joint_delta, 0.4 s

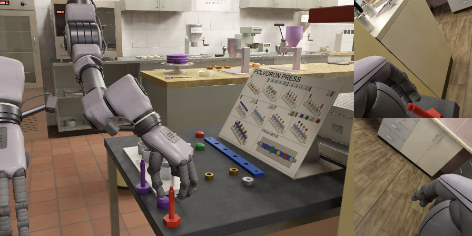R joints 39 -20 31 147 38 -152, 620 59 124, 0 0 -100, 100 0 0, 96, tips 15 -12 123, 26 105 124, 5 106 125, -16 106 122, -40 102 103. L joints 18 0 51 -36 -47 65, 548 338 70, 0 0 -100, -70 -71 0, 27, tips 15 -25 124, 22 -66 126, 5 -67 125, -11 -40 66, -27 -38 59. Torso joints 725. Base. Camera 1143 117 397, -90 35 -25, 37 93 0

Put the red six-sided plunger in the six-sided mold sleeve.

R500500500501500500500 L515502438474539539486t500494500i499510500m500508500r500500500l500500499
